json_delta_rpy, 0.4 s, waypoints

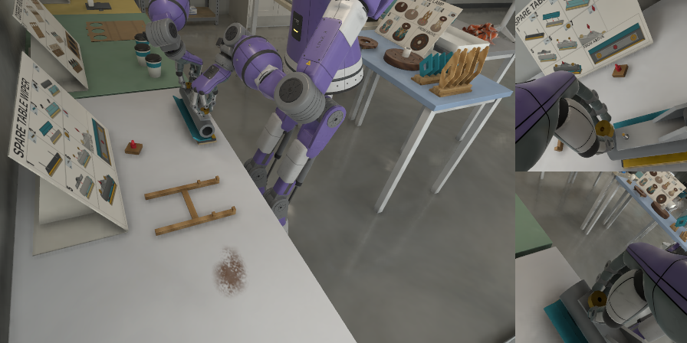R 324 -171 875, 0 0 -100, -91 -42 0, 19, tips 15 28 124, 23 62 125, 6 62 125, -10 43 55. L 335 28 895, 0 0 -100, -96 -28 0, 19, tips 14 -27 125, 24 -60 125, 6 -61 125, -10 -43 56. Base. Camera 615 851 1428, -39 -64 -66, -90 43 11

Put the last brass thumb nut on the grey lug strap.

{"right": {"position": {"x": 0.0, "y": -0.1, "z": 0.1}, "grip": 0.04, "thumb": {"thumb_x": 0.7, "thumb_y": 14.0, "thumb_z": -3.6}, "index": {"index_x": -0.9, "index_y": -5.7, "index_z": -1.7}, "middle": {"middle_x": -0.2, "middle_y": -8.1, "middle_z": -3.1}, "ring": {"ring_x": 0.0, "ring_y": 0.0, "ring_z": -0.1}}, "left": {"position": {"x": -2.9, "y": -14.7, "z": -6.5}, "rotation": {"roll": 0.0, "pitch": 0.0, "yaw": -0.1}, "grip": 0.04, "thumb": {"thumb_x": 2.4, "thumb_y": -12.5, "thumb_z": -2.9}, "index": {"index_x": -1.3, "index_y": 6.8, "index_z": -2.1}, "middle": {"middle_x": -0.1, "middle_y": 4.1, "middle_z": -1.1}, "ring": {"ring_x": 0.0, "ring_y": 0.0, "ring_z": -0.3}}, "base": {"forward": -0.1, "left": 0.0, "turn_left": 0.0}}
